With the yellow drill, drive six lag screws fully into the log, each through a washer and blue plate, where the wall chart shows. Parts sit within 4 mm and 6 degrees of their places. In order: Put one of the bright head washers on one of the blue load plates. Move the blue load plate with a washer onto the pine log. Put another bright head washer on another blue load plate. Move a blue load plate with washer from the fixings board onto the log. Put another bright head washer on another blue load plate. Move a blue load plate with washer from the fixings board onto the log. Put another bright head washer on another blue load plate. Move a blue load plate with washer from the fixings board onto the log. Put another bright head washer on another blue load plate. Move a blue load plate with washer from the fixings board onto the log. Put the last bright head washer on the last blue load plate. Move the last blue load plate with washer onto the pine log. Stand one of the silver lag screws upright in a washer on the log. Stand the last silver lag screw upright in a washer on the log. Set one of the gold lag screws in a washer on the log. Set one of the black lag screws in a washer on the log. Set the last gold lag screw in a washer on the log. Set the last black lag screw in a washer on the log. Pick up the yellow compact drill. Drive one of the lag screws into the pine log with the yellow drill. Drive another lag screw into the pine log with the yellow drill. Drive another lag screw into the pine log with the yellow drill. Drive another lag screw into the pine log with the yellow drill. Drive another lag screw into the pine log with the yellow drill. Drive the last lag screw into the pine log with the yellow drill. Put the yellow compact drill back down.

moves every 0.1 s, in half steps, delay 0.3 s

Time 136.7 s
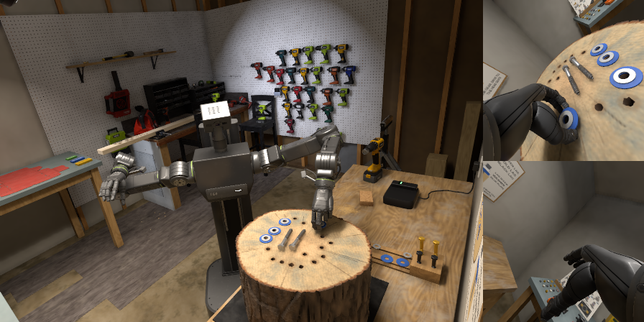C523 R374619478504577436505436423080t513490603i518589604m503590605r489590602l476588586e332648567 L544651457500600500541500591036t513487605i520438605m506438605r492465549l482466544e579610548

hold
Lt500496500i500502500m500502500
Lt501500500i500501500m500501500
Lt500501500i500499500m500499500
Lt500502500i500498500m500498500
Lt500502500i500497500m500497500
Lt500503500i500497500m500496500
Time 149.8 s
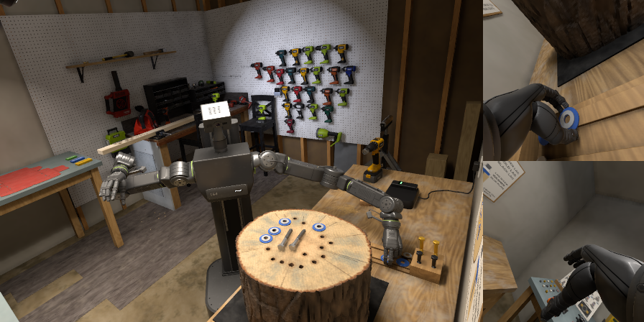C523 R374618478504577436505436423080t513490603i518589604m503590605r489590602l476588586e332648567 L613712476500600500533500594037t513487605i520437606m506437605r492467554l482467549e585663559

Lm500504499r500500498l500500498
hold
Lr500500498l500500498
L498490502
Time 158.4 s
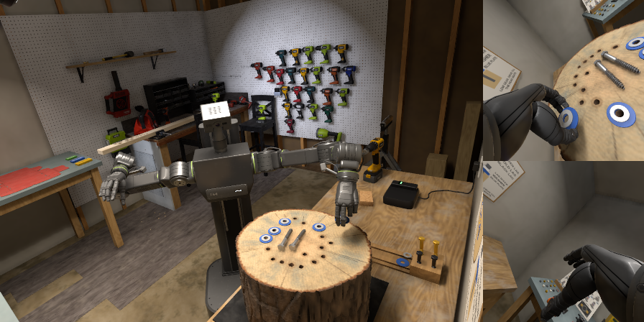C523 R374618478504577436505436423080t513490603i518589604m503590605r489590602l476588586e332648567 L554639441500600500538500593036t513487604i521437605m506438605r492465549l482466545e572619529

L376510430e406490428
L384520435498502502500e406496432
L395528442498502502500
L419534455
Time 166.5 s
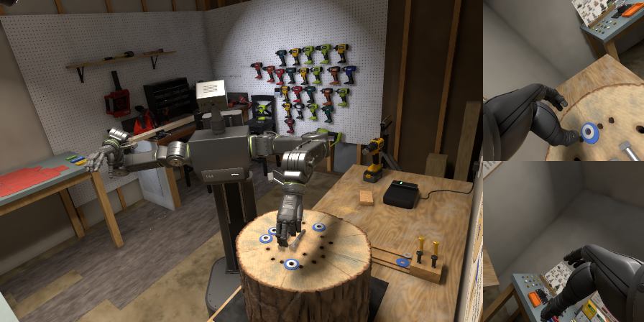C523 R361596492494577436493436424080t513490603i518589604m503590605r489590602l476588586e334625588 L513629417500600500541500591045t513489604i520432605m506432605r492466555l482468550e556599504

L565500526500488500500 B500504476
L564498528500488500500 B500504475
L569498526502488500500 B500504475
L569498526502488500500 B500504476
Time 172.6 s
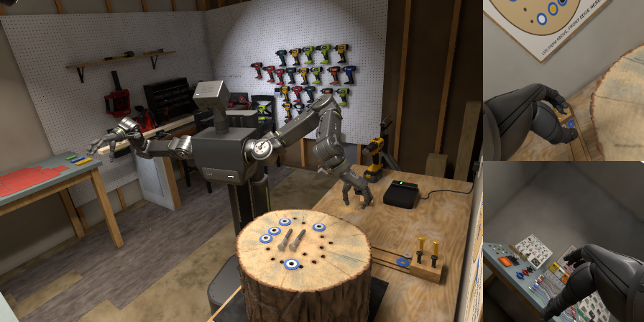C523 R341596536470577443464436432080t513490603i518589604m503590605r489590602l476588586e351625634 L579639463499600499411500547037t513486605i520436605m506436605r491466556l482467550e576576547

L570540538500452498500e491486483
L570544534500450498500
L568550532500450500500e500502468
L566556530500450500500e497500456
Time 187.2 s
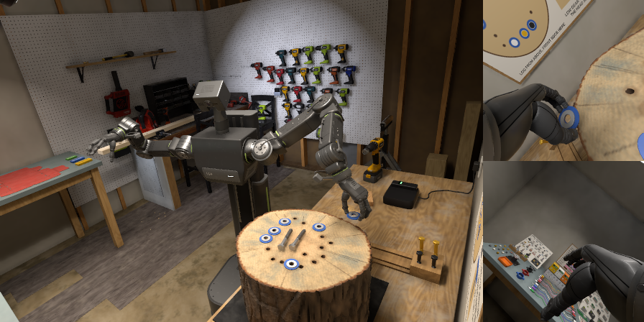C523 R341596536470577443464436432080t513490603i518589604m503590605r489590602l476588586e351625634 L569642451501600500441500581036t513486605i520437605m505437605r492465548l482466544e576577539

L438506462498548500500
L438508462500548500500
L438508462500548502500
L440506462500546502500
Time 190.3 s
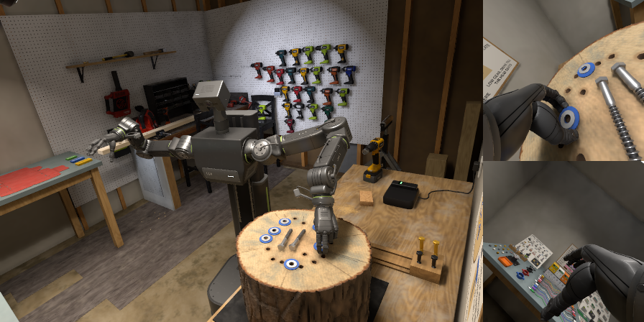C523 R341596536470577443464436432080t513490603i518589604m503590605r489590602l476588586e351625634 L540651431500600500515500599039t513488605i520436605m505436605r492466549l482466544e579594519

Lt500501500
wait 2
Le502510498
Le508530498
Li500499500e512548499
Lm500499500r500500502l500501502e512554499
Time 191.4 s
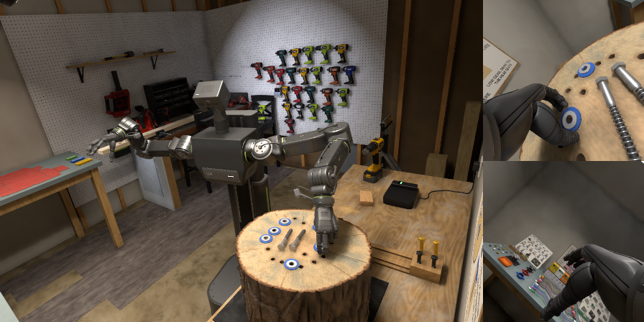C523 R341596536470577443464436432080t513490603i518589604m503590605r489590602l476588586e351625634 L540651431499600500515500599045t513491605i520433605m505433605r492466550l482467545e581602520

L500492502r500500501l500500501e502534496
L500474502r500500502l500500501e502524498
L492454504
L471438508500502498500l500500501
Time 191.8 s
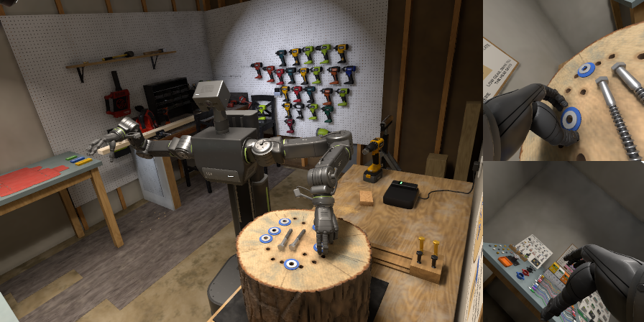C523 R341596536470577443464436432080t513490603i518589604m503590605r489590602l476588586e351625634 L540651431499600500515500599045t513490605i520432605m505432605r492467552l482467548e582609519

L445436515500504498500r499499502l501500501
L411454521500506500500
L386476527500506500500
L372494530500506500500
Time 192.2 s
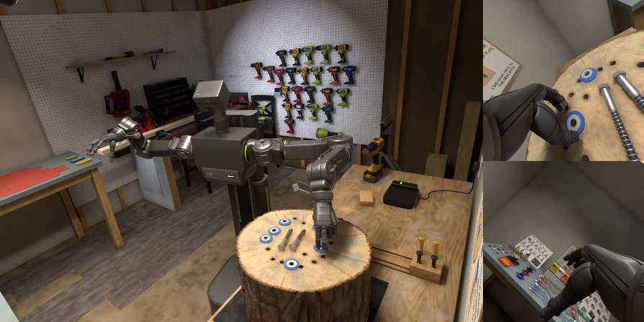C523 R341596536470577443464436432080t513490603i518589604m503590605r489590602l476588586e351625634 L538644432500600500516500599045t513490605i520432605m505432605r492467554l482467549e581611517

L368500532500506500500
L368502534500508502500
Re498500500 L370502532500508502500e447512425
Re500500502 L382502531e446494433
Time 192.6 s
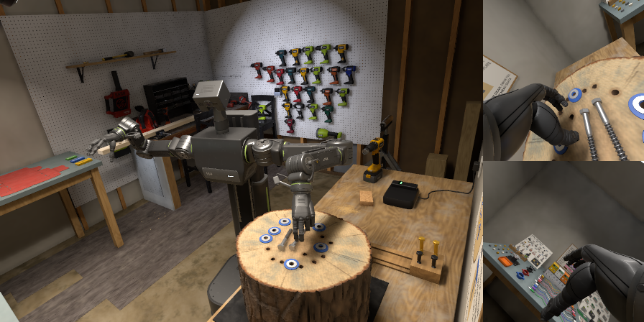C523 R341596536470577443464436432080t513490603i518589604m503590605r489590602l476588586e351625634 L519640435501600500519500598045t513490605i520432605m505432605r491466555l482467550e577613507

L394500528500506500500e446478441
L398498526500506500500e445464445
L388498527500506500500e434454440
L378500531500506500500e422448437
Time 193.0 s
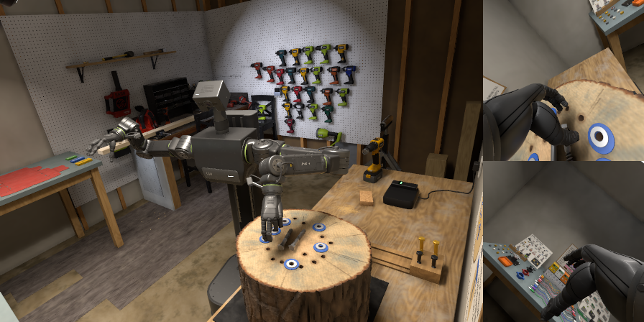C523 R341596536470577443464436432080t513490603i518589604m503590605r489590602l476588586e351625634 L498641440500600500523500597045t513490605i520432605m505432605r491466555l482467550e568613495

L370500532500508500500e408438438
L368500532500508500500e399426446
L368498532500508502500e387418455
L370498532500506502500e382408469
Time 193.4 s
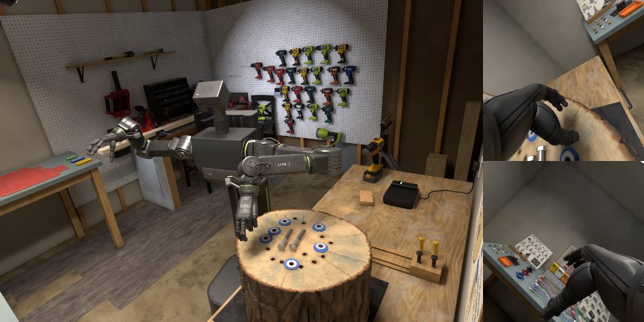C523 R341596536470577443464436432080t513490603i518589604m503590605r489590602l476588586e351625634 L479641444500600500526500597045t513490605i520432605m505432605r491466555l482467550e556605485

L370496532498506502500e373406480
L370492532498506500500e368414490
L370488532500508500500e366426500
L370486532500508502500e368446504
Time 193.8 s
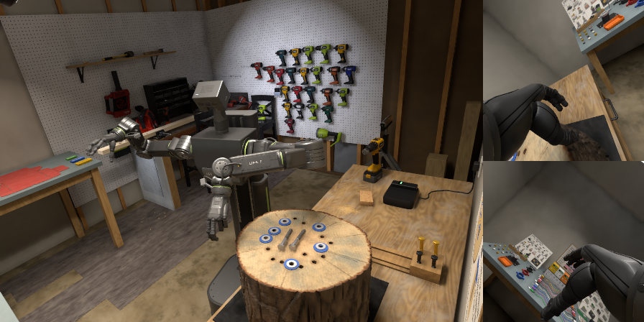C523 R341596536470577443464436432080t513490603i518589604m503590605r489590602l476588586e351625634 L456641448500600501530499595045t513490605i520432605m505432605r491466555l482467550e536591478

L370482532500508502500
L368480532500508502500
L368478532500508502500
L372478532e381498519
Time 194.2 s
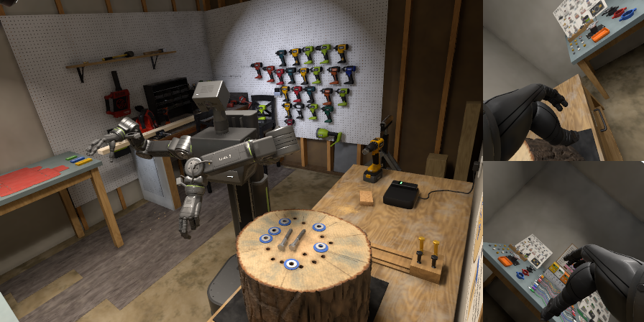C523 R340596536470577443464436432080t513490603i518589604m503590605r489590602l476588586e351625634 L434639453501600500534500594045t513490605i520432605m505432605r491466555l482467550e514580478

L382480531500506504500e390502523
L398482528500506504500
L419484521
L445488515500504502500
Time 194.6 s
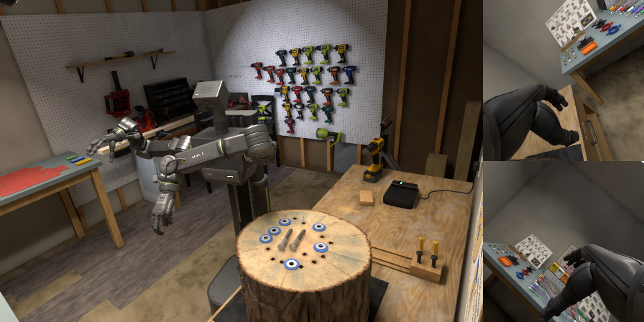C523 R340596536470577443464436432080t513490603i518589604m503590605r489590602l476588586e351625634 L412636457501600500537499593045t513490605i520432605m505432605r491466555l482467550e494579480

L469494508
L490496505500502502500
hold
hold
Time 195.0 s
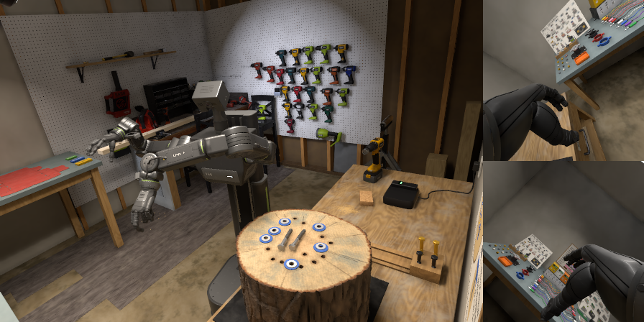C523 R340596536470577443464436432080t513490603i518589604m503590605r489590602l476588586e351625634 L399634460501600500539500592045t513490605i520432605m505432605r491466555l482467550e484580483

L502498500
hold
hold
B501499503
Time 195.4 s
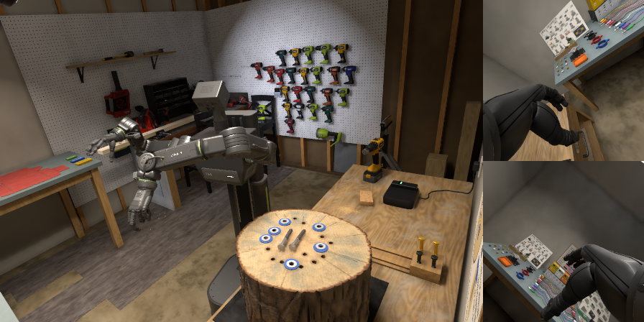C523 R341596536470577443464436432080t513490603i518589604m503590605r489590602l476588586e351625634 L398634461500600500540500592045t513490605i520432605m505432605r491466555l482467550e484580483

B502496510
B504493517
B506491525
B508488532
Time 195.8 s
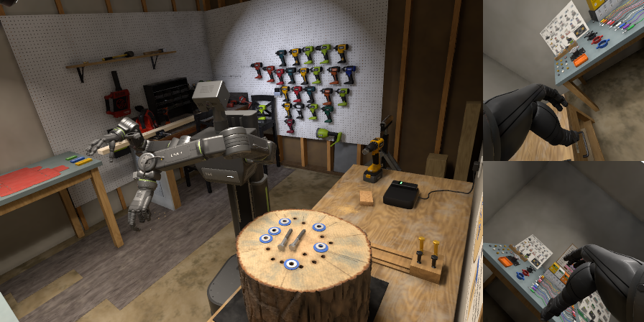C523 R341596535470577443465436432080t513490603i518589604m503590605r489590602l476588586e351625634 L398633460500600500539500592045t513490605i520432605m505432605r491466555l482467550e484580482

B509485539
B511483546
B513481552
B514479558
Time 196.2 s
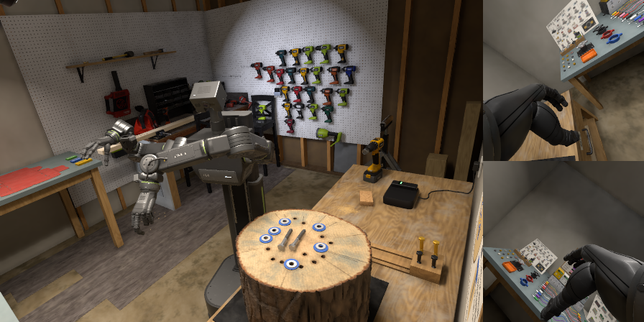C523 R340596522476577440472436429080t513490603i518589604m503590605r489590602l476588586e340625620 L405634453500600500530500595045t513490605i520432605m505432605r491466555l482467550e487580484

B515477563
B517476568
B518474572
B519473576
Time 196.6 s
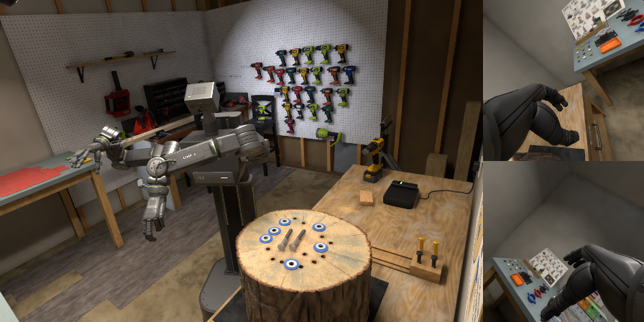C523 R342596499487577437484436425080t513490603i518589604m503590605r489590602l476588586e325625596 L418634442500600500513500599045t513490605i520432605m505432605r491466555l482467550e494580487

B519472579
B520471581
B521470583
B521470584
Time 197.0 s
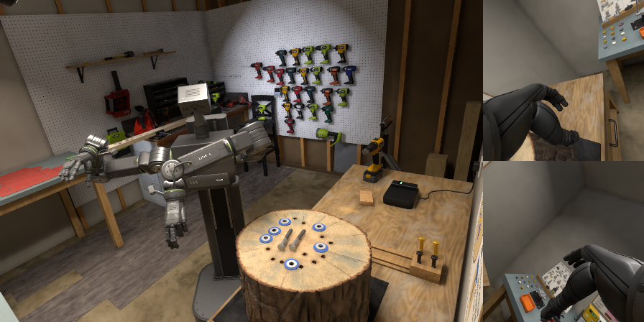C523 R351596469501577436502436423080t513490603i518589604m503590605r489590602l476588586e313625560 L438634431500600500490500600045t513490605i520432605m505432605r491466555l482467550e502580492

B521470584
B521470583
B521470582
B520471580
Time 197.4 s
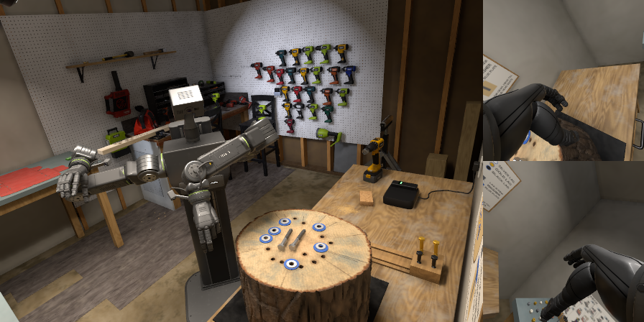C523 R366596443516577438518436426080t513490603i518589604m503590605r489590602l476588586e309625529 L459634425500600500469500595045t513490605i520432605m505432605r491466555l482467550e507580498

B519472577
B519473574
B518475571
B516476567
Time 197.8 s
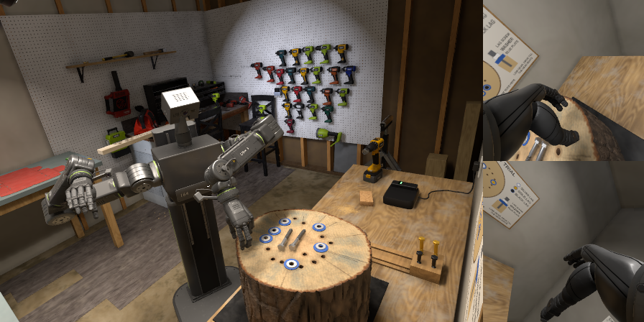C523 R388596419530577443536436432080t513490603i518589604m503590605r489590602l476588586e312625488 L483634424500600500446500584045t513490605i520432605m505432605r491466555l482467550e512580507

B515478561
B514480555
B512482550
B510484544
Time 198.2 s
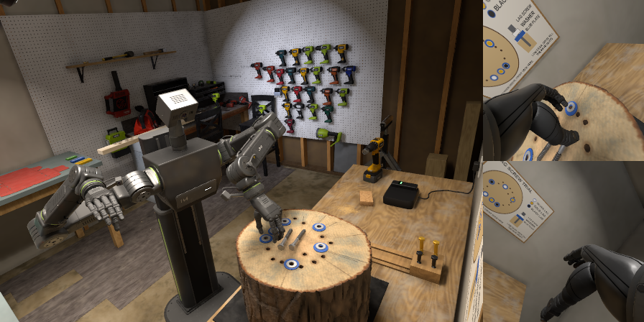C523 R415596402542577452551436442080t513490603i518589604m503590605r489590602l476588586e327625447 L506634429500600500428500570045t513490605i520432605m505432605r491466555l482467550e515580517

B508486537
B507489529
B505492522
B503495514
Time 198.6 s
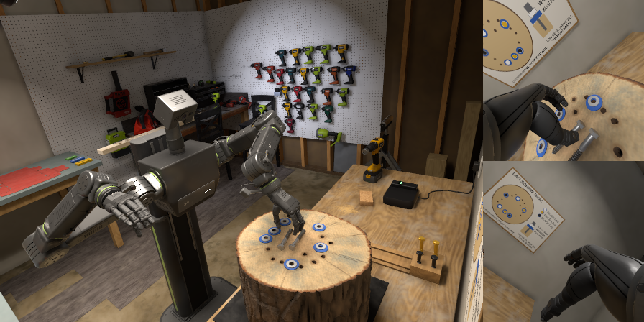C523 R432596395549577458558436450080t513490603i518589604m503590605r489590602l476588586e338625427 L518634434500600500419500559045t513490605i520432605m505432605r491466555l482467550e516580523

B502497507
hold
hold
hold
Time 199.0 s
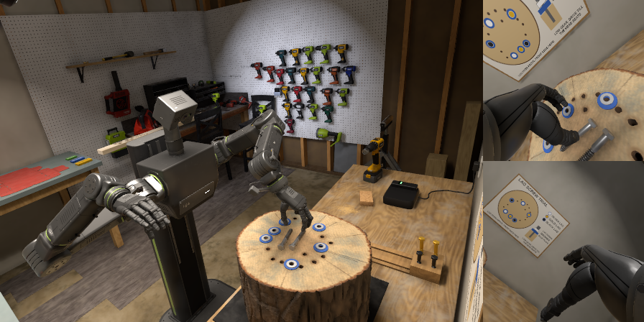C523 R438596393550577460560436453080t513490603i518589604m503590605r489590602l476588586e343625422 L522634436500600500417500556045t513490605i520432605m505432605r491466555l482467550e516580524

Lt500501500i499498500m500501500
Lt500506501i498492501m499513494
Lt500514500i496485500m499525481
Lt500518499i495485500m500528466
Lt500515498i495486498m501518465
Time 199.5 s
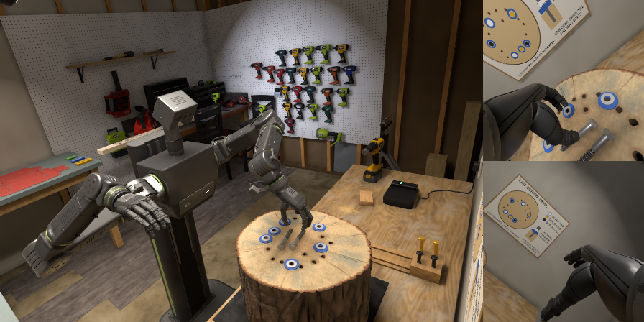C523 R438596393551577460560436453080t513490603i518589604m503590605r489590602l476588586e343625421 L522633436500600500417500555045t513490605i520431605m505433605r491466555l482467550e516580524

Li496492498m501508479
hold
Lm500500496
Lt500496501i500501500
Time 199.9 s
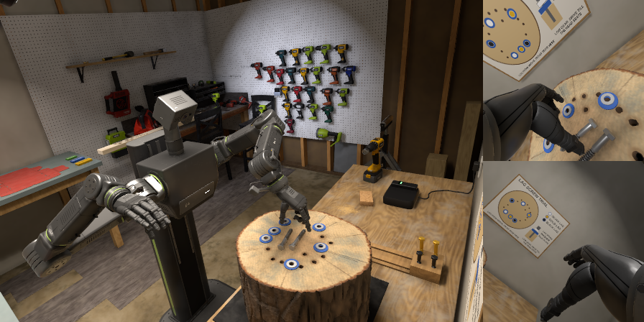C523 R438596393551577460560436453080t513490603i518589604m503590605r489590602l476588586e343625421 L522634436500600500417500555058t513508604i514413605m505463569r491466555l482467550e516580524

L498508504t500489501i500507501
L496520504t500485501i500511501
L494534504500502500500t500487500i500514501
L492544502t500489500i500514501
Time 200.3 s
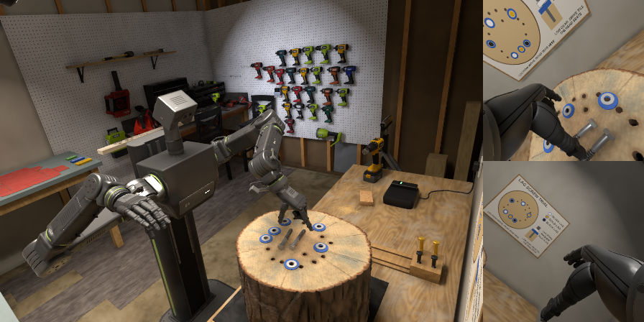C523 R438596393551577460560436453080t513490603i518589604m503590605r489590602l476588586e343625421 L522634436500600500417500555058t513508604i513412604m505463563r491466555l482467550e516580524

L492546502t500488500i500513500
L494540502t500486500i500512500
L496528504500502500500t500488500i500511500
Lt500492500i500505500
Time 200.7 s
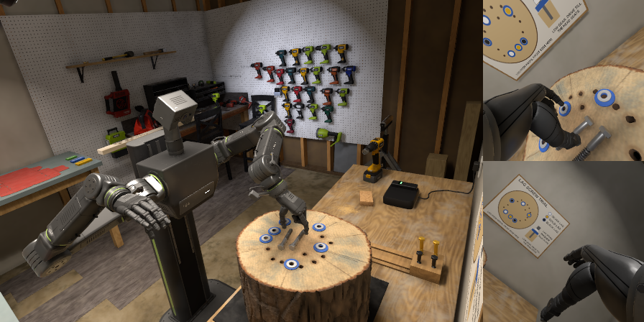C523 R438596393551577460560436453080t513490603i518589604m503590605r489590602l476588586e343625421 L521639436500600500417500556033t513492605i513429606m505463562r491466555l482467550e517583523

Lt500498500i500505500
Lt500501500
Lt501493498i501511498m500500499r500500499
Lt500498500i500503500m500501500r501500500
